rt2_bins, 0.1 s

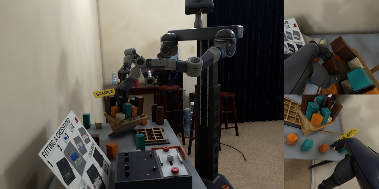R 393 -365 1098, -2 -2 -100, 95 31 -3, 96, tips 15 -12 123, 24 106 124, 6 106 125, -10 41 66, -21 39 60. L 647 -154 1056, -2 -16 -99, -100 8 0, 32, tips 16 -23 124, 24 -70 125, 5 -71 125, -10 -43 56, -22 -42 51. Base. Camera 1568 816 1378, -73 -65 -21, -66 75 -4

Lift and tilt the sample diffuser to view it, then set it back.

0 128 128 128 128 128 128 0 128 128 128 128 128 128 128 128 128 128 128 128 128 128 128 129 126 131 128 128 128 209 128 128 128 128 128 128 128 128 128 128 128 128 128 128 128 128 128 128
